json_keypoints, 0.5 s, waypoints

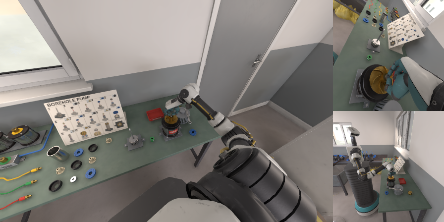R 448 -362 170, -1 -1 -100, 63 78 -1, 0, tips 15 38 105, 19 57 107, 7 43 67, -9 40 59, -21 40 54. Base. Head -35 45. Camera 64 -54 716, 57 -40 -72, -57 -82 0
{"arm": {"points": [448.2, -361.0, 290.3, 441.3, -369.6, 170.4, 453.8, -354.0, 170.3], "thumb": [15.1, 37.8, 104.7], "index": [19.0, 56.7, 106.9], "middle": [6.7, 43.3, 66.9], "ring": [-9.5, 40.0, 59.2], "little": [-20.9, 40.0, 54.0]}, "base": [0.0, 0.0, 0.000], "head": [-0.611, 0.786]}

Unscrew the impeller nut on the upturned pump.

{"arm": {"points": [443.5, -358.7, 291.6, 434.7, -367.5, 171.6, 452.4, -349.2, 171.7], "thumb": [15.5, 32.4, 104.7], "index": [17.4, 61.9, 106.4], "middle": [6.7, 43.3, 68.9], "ring": [-9.5, 40.0, 61.3], "little": [-20.7, 39.2, 55.0]}, "base": [-0.3, 0.1, -0.001]}
